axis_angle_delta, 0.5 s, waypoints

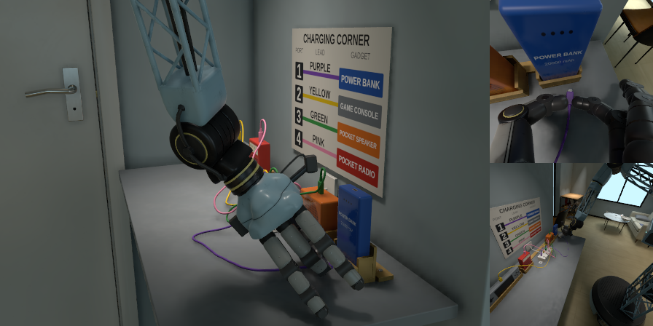R 808 232 30, 64 4 -77, 14 -99 7, 5, tips 0 -18 158, 30 94 176, 0 11 161, -30 110 168. Camera 773 -483 393, -11 96 -27, 99 11 -2

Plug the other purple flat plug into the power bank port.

position: 0.1 0.0 1.5; gripper: 0.0; thumb: 0.0 0.9 -0.5; index: 0.0 -0.1 0.0; middle: 0.0 -1.5 -0.9; ring: 0.0 -1.4 0.7
